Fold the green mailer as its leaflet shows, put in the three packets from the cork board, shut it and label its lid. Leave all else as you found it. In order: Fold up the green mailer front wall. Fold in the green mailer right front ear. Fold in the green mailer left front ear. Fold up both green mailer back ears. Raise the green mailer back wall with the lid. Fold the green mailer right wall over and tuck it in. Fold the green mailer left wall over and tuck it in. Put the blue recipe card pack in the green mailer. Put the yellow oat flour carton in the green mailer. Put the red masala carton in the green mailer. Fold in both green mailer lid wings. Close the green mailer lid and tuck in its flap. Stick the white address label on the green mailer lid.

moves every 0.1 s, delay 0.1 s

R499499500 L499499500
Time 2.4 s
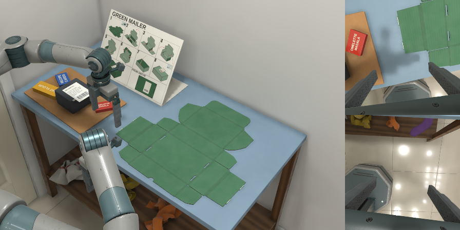C542 R447779452500600500571500430128e470737375 L436785557500600500571500430128e356726583

R498499500
R496499501500500501500
R493500502501501503500
R488501504501502505500 L498499500
R483502506502503508500
R478501508502503510500e501501500
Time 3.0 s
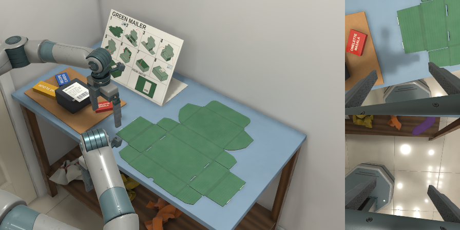C542 R445779453496600501570503429128e470737375 L436785557500600500571500430128e356726583

R473501510503504513500e500500498
R469500512503506515500e500500499
R464498513503508518500e499499499
R460495516503509520500e500500499
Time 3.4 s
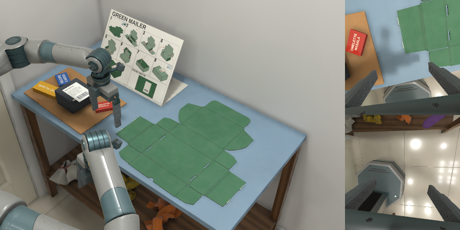C542 R437780456483598504566514426128e470737375 L436785557500600500571500430128e356727583

R457492518503511523500e499501499
R455488520502513526500e500502498
R454482523502516528500e499502497
R455476525501518531500e498501497
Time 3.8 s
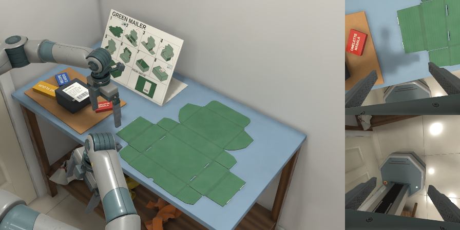C542 R421778462456589511547534418128e469737374 L436785557500600500571500430128e356727583

R457470529500520533500e498500497
R461465533498522535500e499500497
R467460537496525537500e499501499
R476455542494527539500e499502497
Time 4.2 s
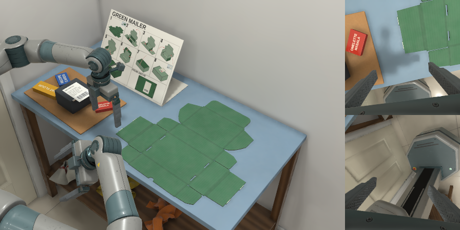C542 R407768472429566525511544411128e469737374 L436785557500600500571500430128e356726583

R487451546492529540500e499502497
R499450550491530541500e499502497
R511451553489532542500e499502499
R524453557488533543500e500502500
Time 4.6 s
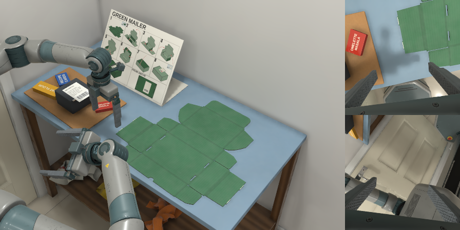C542 R403754486418538543468532411128e469737373 L436785557500600500571500430128e356726583

R536456558487533543500e501501502
R546461558486533543500e502501504
R555468556485533543500e503500507
R560476553485533543500e504498508
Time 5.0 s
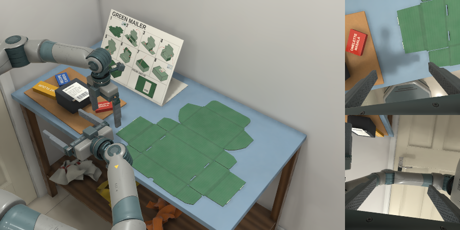C542 R416737508432504573427486433128e469737374 L436785557500600500571500430128e356726583

R564484550484532542500
R565492546483531540500
R563500540482529539500
R559509534481528537500
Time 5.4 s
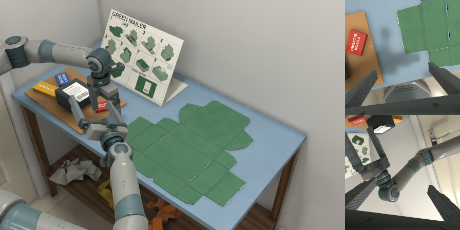C542 R437732525464495593428438469128e471736378 L436785557500600500571500430128e356726583

R555519528480527536500e507495518
R548527521478527535500e507495520
R540536514477525534500e507495519
R532541507476524532500e507493520
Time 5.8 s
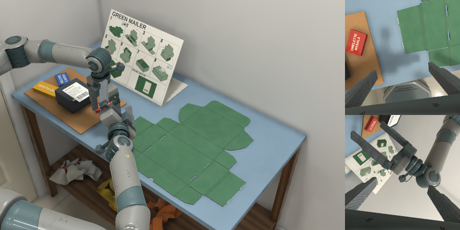C542 R454738534491507599453412501128e473734383 L436785557500600500571500430128e356726583

R524545500475522529500e507491520
R516545493474521527500e507490521
R508544486473520525500e506490521
R501543480473518523500
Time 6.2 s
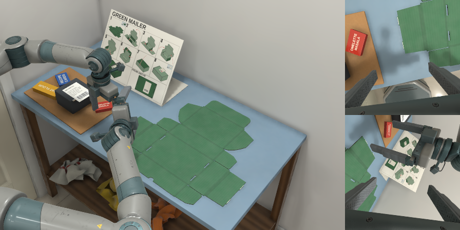C542 R465755534510539591497408540128e475730390 L436785557500600500571500430128e356726583

R495539475473517520500
R491535470473515518500
R487530467474514516500
R485525464474512514500
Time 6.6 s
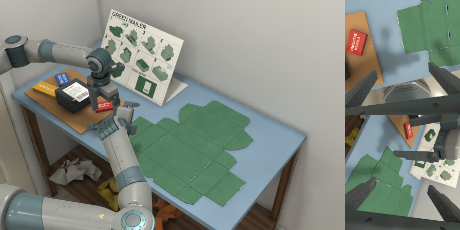C542 R464767527514565574524425561128e476727395 L436785557500600500571500430128e356726583

R483521462475511512500
R482515462476510510500
R482511462477509509500
R482507463478507507500
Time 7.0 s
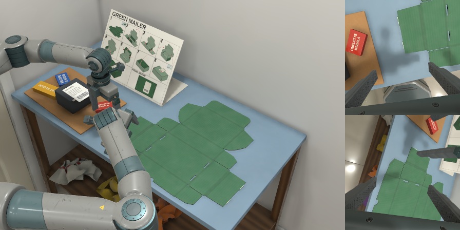C542 R459776513510588547546454576128e477722401 L436785557500600500571500430128e356726583

R483503464480506506500
R484501466481505505500
R486499469483504504500
R488497472485503503500
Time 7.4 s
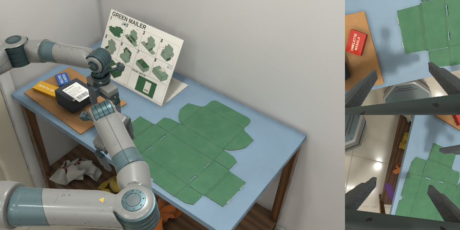C542 R454777502507596527553473580128e477719404 L436785557500600500571500430128e356726583

R489496475487503502500
R491495479489502502500
R492496483491502501500
R494496488493501501500
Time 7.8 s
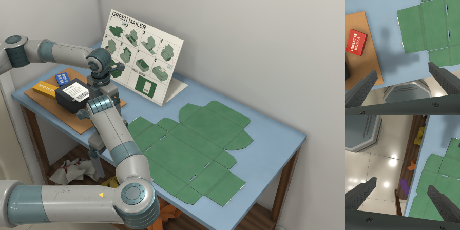C542 R450776493504599511557488581128e477716406 L436785557500600500571500430128e356726583

R496497492
hold
R498499498499500500500
hold
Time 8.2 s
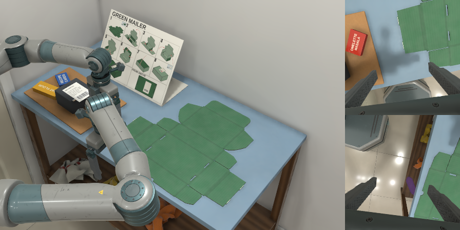C542 R449776490503600505558494582128e477715407 L436785557500600500571500430128e356726583

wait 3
R499498500
R498498500
hold
R498498500
R498498500
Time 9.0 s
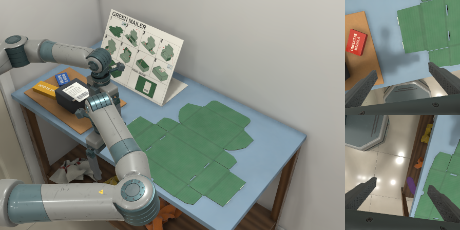C542 R449776489503600505558494582128e477715407 L436785557500600500571500430128e356726583

hold
hold
B500499500
B502494499
B505485497
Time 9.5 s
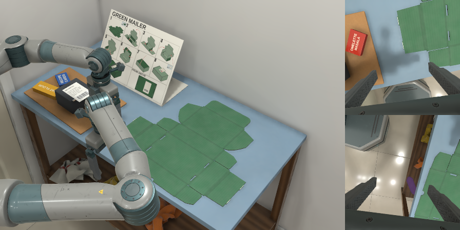C542 R449775489503600505558494582128e477715407 L436785557500600500571500430128e356726583

B509475496
B512465495
B515457493
B517451492
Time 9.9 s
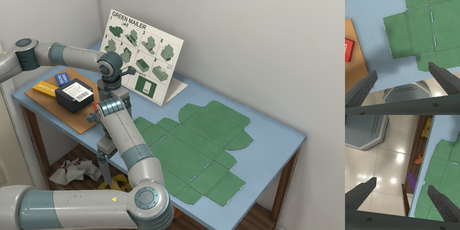C542 R464775480504600504559494581128e491715398 L452785548500600500570500429128e372726576

B518446491
B520441490
B521438490
B521437490
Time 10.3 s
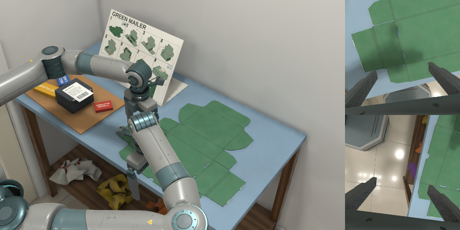C542 R486775466504600505561494579128e508715385 L476785534500600500568500427128e393726566

B521437489
B521438489
B520441490
B518446491
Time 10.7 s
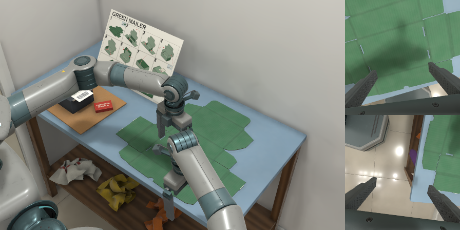C542 R513776448504600505564494577128e532715366 L505785516500600500566500425128e423726550

B516452492
B514459493
B512467495
B509475496
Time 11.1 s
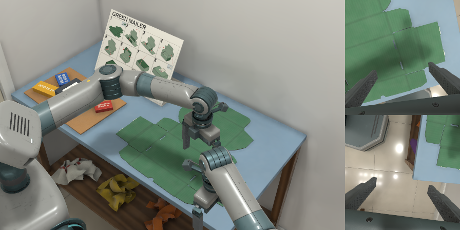C542 R533776432504600505565494575128e553715349 L527785501500600500564500423128e449726536

B506485497
B502494499
hold
hold
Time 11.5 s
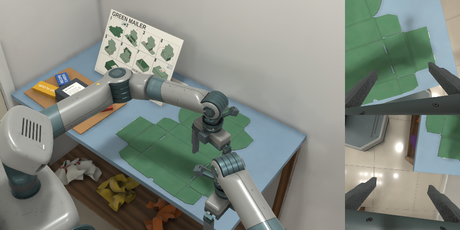C542 R537776430504600504566494575128e557715346 L532785499500600500564500423128e454726533

hold
hold
hold
hold
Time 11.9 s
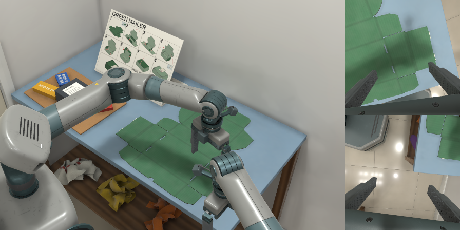C542 R537776430504600504566494575128e557715345 L531785499500600500564500423128e454726533

hold
R488503517500500500482 L493501514500511497482
R478508535 L488503528500523493500
R467512554 L483505544500536490500
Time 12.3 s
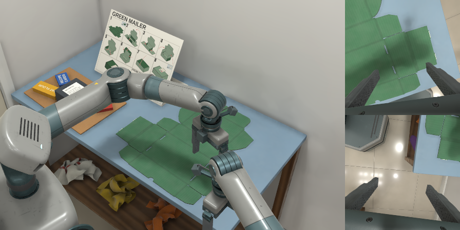C542 R535776432504600505566494575110e557715347 L530785501501600500558499419110e453726534

R460514566e504499581 L479506554499543488500
R457516570 L477506556499546487500
R456517571 L476506557500548487500
R456517571 L476506556500548486500e442515533
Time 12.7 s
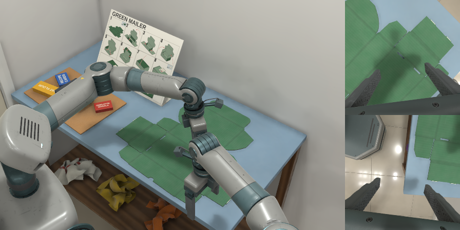C542 R521782457504600504566495575110e558715380 L523788521516599494505493400110e432732551

R456517571 L476507556500548487500
R457516571 L476507555500548487500
R457516570 L476508551500546487500
R458517569e467510574 L482517538501535490500
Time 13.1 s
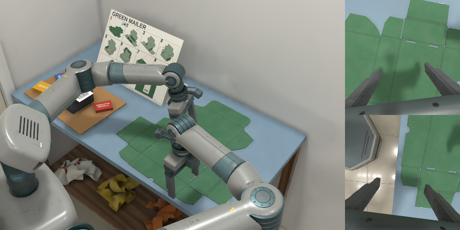C542 R506788482504600503566495575110e550718409 L515791540524595482449496414110e414737559

R459518567 L488527523501521493500
R468526552 L495525510
R480532533
R491527515
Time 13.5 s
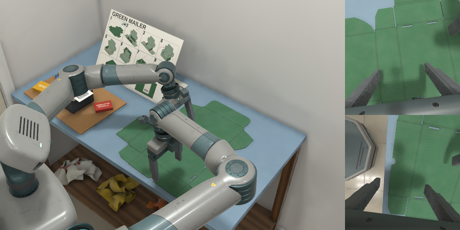C542 R495795500504600503566495575110e541721426 L512798546526594477434500424110e409742560

R498515504 L500499498
hold
hold
hold
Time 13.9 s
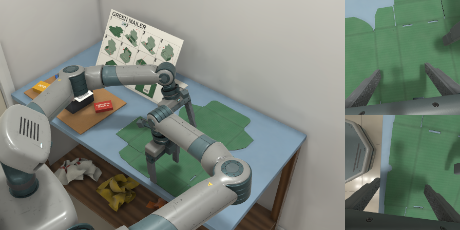C542 R493801503504600504566494575110e539726430 L512799546526594478434500424110e409743560

hold
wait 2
R501499497 L500498497500501500500
hold
hold
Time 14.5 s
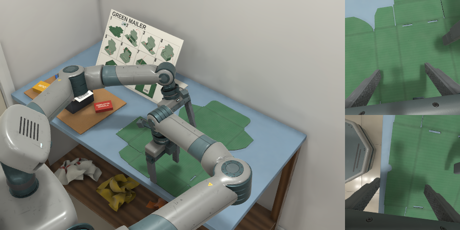C542 R494801502504600504566494575110e539726430 L512799546526594477434500425110e409743560

L500498498
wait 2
R500511499 L500513499
R499521499 L501526499e504512497
R499520499 L501531499e503513497
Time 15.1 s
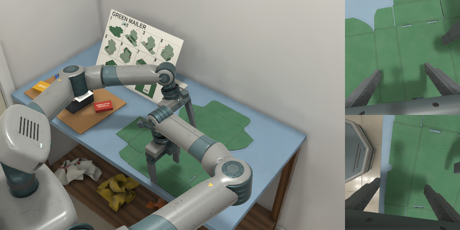C542 R494801502504600504566494575110e539726430 L512799546526594477434500425110e409743560

R500512499 L501524499
R501509500 L499516499
R501510500 L499511499
R501509501 L499508499
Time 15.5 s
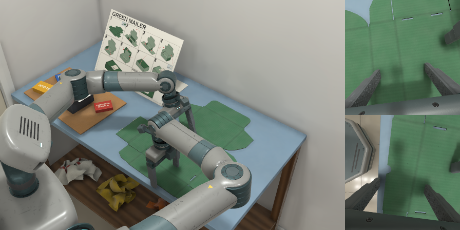C542 R494807502504600504566494575110e539730430 L512808546526594477434500425110e409747560

hold
hold
hold
R504501503501501499500 L499515499
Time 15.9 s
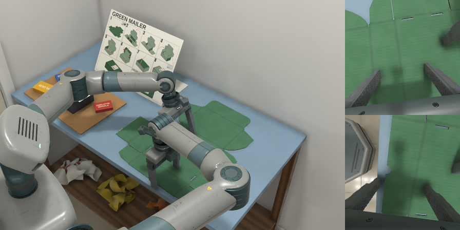C542 R494809502503600504566495575110e539732430 L512808546526594477434500425110e409747560

R506500506 L499521499
R510499510 L499523498
R511499512502500498500 L498523498
R510499510 L497523497
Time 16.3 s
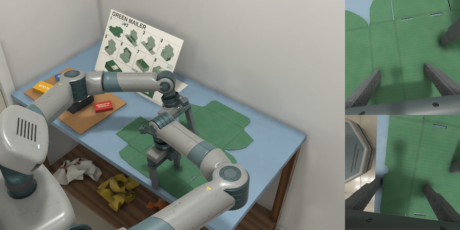C542 R495809504503600504566495575110e538732431 L512808546527593476434500425110e410748559

R507499508502500498500
R508497508
R508494508504501497500 L497523496
R508488508507501494500
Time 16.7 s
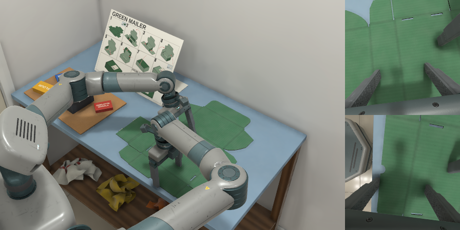C542 R496809505504600503566495575112e538732431 L512808546527593476434500425110e410748559

R506482507511501491500e503481496
R507476508515501487500
R508471509518501485500 L497523495501500501500
R510468511518501485500
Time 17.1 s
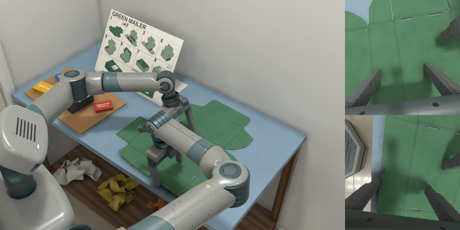C542 R496805505511599511565485574113e539727430 L512808546527594477434500425110e410748559

R513468514516501487500
R518473519509501493500
R523481525501501500500 L497523496
R528492530492501507500 L498523497
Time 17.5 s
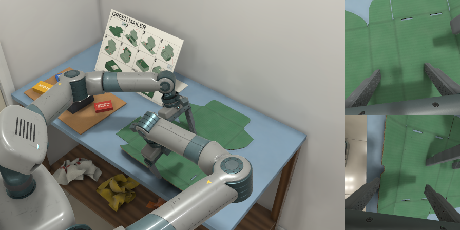C542 R498794507522594525562466571112e540720429 L512808546527594477434500425110e410748559

R531502534487501512500 L499523498
R533512535487502512500
R532521535490502510500
R529528531
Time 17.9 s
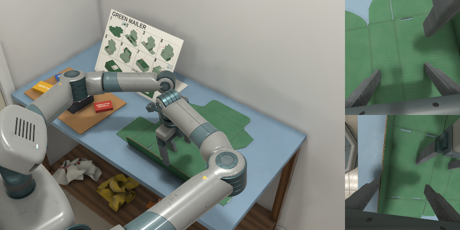C542 R507790518506600506565492576110e533722437 L512808546527594477434500425110e410748559

R525534526500501500500
R518539519
R513543513
R507544506e500520500 Le499510499
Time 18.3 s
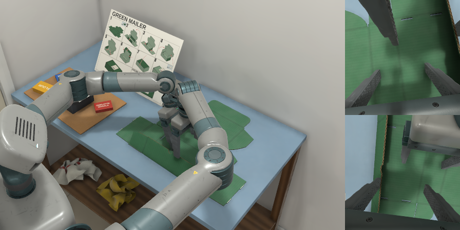C542 R515798526501600500566499575110e528729443 L512808546527594477434500425110e410748559

R508527506
R508526505
R507525504
hold
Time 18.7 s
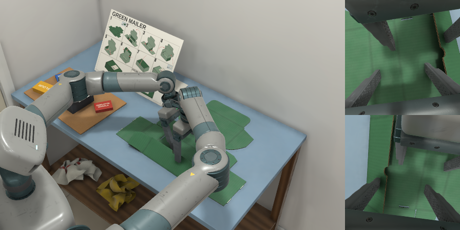C542 R515802527500600501566500575111e527729444 L512808546527594477434500425110e410748559

hold
hold
R504517502
R502506499
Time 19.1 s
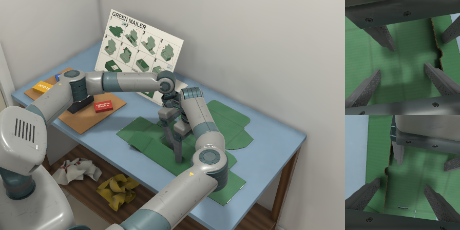C542 R516803528500600500566500575110e526730444 L512808546527594477434500425110e410748559

R498493495
R492482488
R486472481
R480463471502500500500
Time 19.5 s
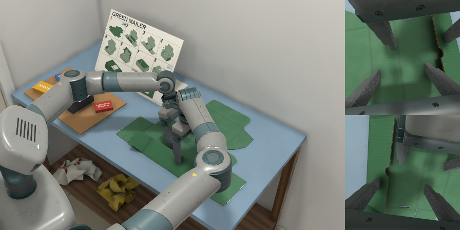C542 R515801526502600502566497575110e529728442 L512808546527594477434500425110e410747559

R476458462501500502500e522473472
R474466448500500504500e527478464
R474478436500500505460e530486458
R478490428499500505460e532493451
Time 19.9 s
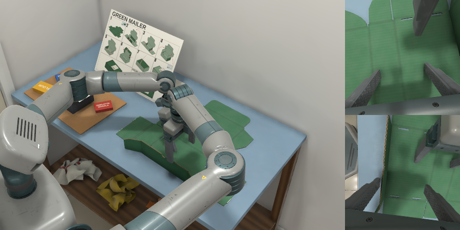C542 R506788512501600504566496575105e539719429 L512808546527594477434500425110e410747559

R483498425499500504460
R492509427499500503474
R500522434
R505536452
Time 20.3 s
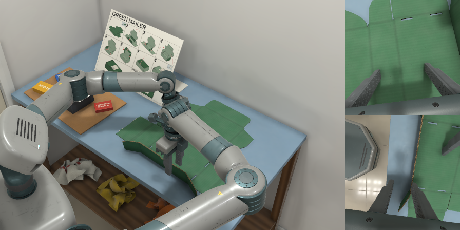C542 R501787490498600505566498575044e547719415 L512808546527594477434500425110e410747559

R508543472
R521533489
R535518498
R541506507e504503489
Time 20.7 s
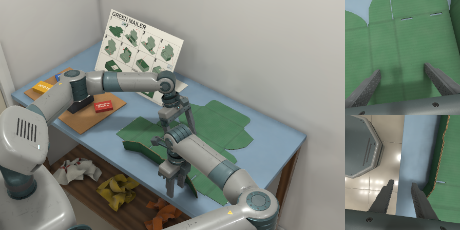C542 R505800478497600504566499575044e553728403 L512808546526594477434500425110e410747559

R537502515e501499498 Le500508498
R529501523
R521501528
R513500531500500500500
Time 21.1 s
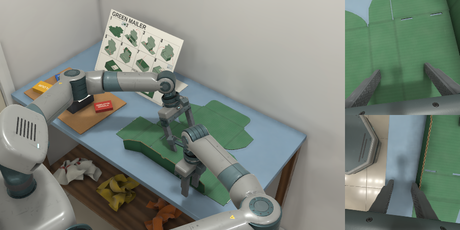C542 R516801482496600504566500575044e553727403 L512808546526594477434500425110e410747559

R505500532
R497500532
R490501532
R485502529
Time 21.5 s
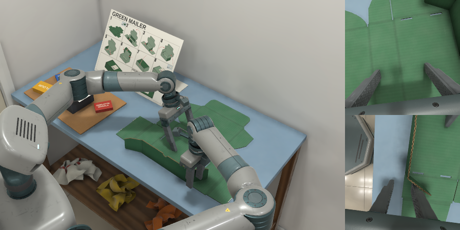C542 R519800491496600503567501575043e550728410 L512808546526594477434500424110e410747559

R481502523501500500496
R479501516
R479500511500500500489
R481501507e493497513 Le500512498
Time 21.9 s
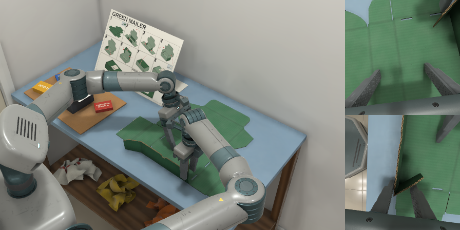C542 R513801500496600503567500575040e546729419 L512808546527594477434500424110e410747560

R483500504500499500488
R488501501
R493500499500500500482
hold
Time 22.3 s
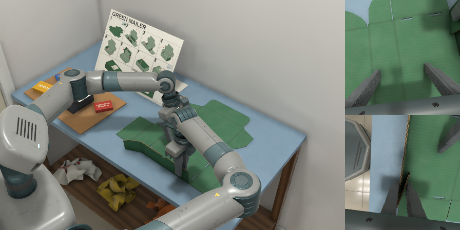C542 R507801501497600503566500575018e544728422 L512808546527594477434500424110e410747560

L499523498
R497502497
R497504497
hold
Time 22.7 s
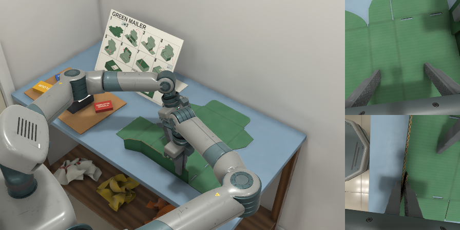C542 R507801502498600505567497574009e544727422 L512808546526594477434500425110e410747560

hold
L495504499502500502500
L489484500504500504500
L480459500505500506500
